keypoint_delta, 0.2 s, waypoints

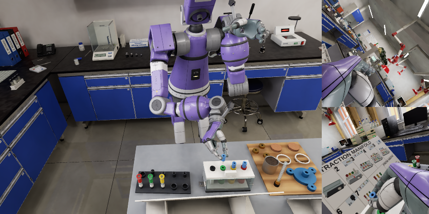R 200 643 558, 37 58 -73, -89 0 -45, 3, tips 15 34 124, 16 59 125, 7 45 63, -10 43 55. L 251 203 687, -58 -7 -81, -81 4 58, 96, tips 15 12 123, 21 -106 124, 4 -106 125, -13 -107 122. Base. Camera 1670, -4 58 82, 100 7 0

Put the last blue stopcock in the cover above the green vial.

R504514499496501498504501502t501511497i501490497m500500500r500500500 L500499501500500499500500499 B500500500
